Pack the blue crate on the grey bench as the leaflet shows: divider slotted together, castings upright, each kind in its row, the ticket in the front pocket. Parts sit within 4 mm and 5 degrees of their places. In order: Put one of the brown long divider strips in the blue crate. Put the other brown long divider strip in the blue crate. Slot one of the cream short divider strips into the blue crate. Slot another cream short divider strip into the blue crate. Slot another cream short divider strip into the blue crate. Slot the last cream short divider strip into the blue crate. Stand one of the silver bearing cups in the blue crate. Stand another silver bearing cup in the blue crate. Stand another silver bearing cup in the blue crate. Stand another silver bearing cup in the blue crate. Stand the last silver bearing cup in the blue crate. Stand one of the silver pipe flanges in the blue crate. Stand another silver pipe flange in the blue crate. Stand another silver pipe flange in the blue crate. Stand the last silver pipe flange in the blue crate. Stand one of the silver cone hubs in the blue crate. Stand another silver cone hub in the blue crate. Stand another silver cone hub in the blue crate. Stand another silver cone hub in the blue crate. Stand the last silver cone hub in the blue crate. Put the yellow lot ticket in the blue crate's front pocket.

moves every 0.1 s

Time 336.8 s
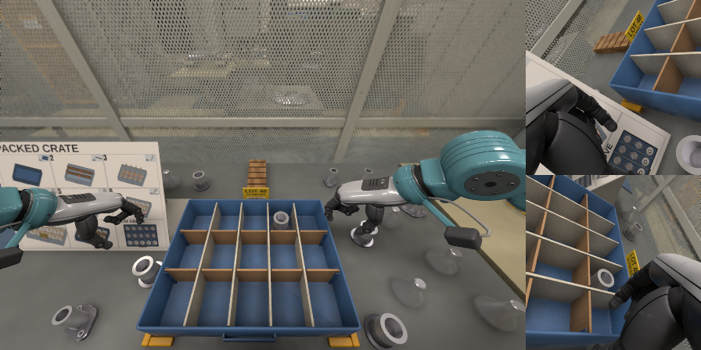C542 R548584303500600500416500554031t515515624i515578625m506543574e632546258 L424591302501600499449500414036t515488625i515418626m506456575e367538225 E500541

R500501501
hold
B492494500
B481486499
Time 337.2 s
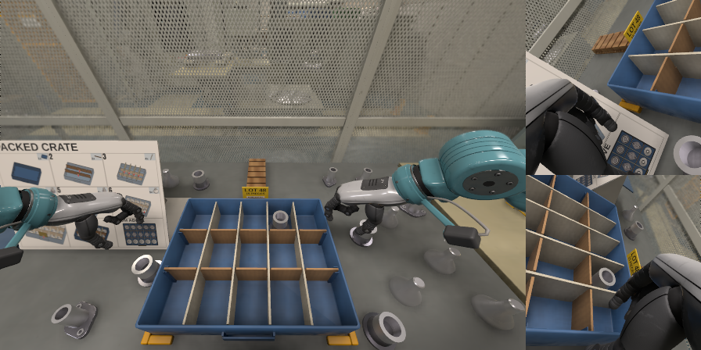C542 R548584303500600499416500554031t515515624i515578625m506543574e632546258 L424591302501600499449500414036t515488625i515418626m506456575e367538225 E500541

B473480499
B472480499
R500500500 B481486500
hold
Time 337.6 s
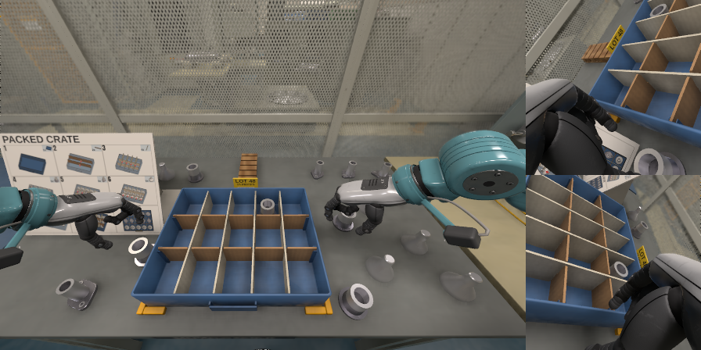C542 R548584304500600500416500554031t515515624i515578625m506543574e631547259 L424590302500600500449500414036t515488625i515418626m506456575e366538226 E500541

hold
L498501503500500500500
L500499500
hold
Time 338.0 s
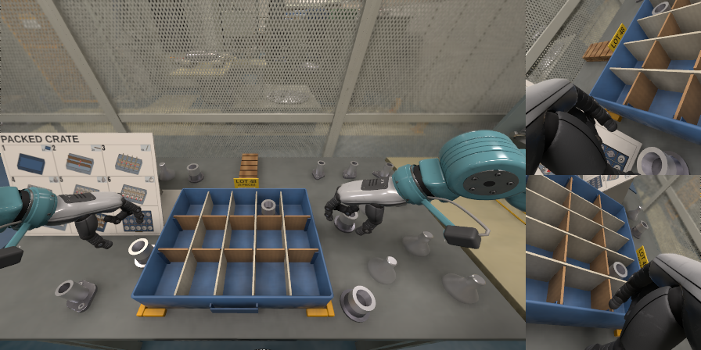C542 R548584304500600500416500554031t515515624i515578625m506543574e631547258 L424590302500600500449500414036t515488625i515418626m506456575e367538225 E500541

hold
hold
hold
L500513499
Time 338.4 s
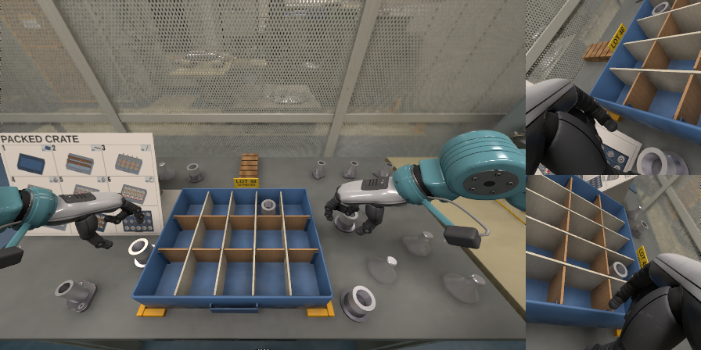C542 R548584304500600500416500554031t515515624i515578625m506543574e632547258 L424591303500600500449500414036t515488625i515418626m506456575e367538225 E500541

L500526500
L500533500
L500534499
L500529499
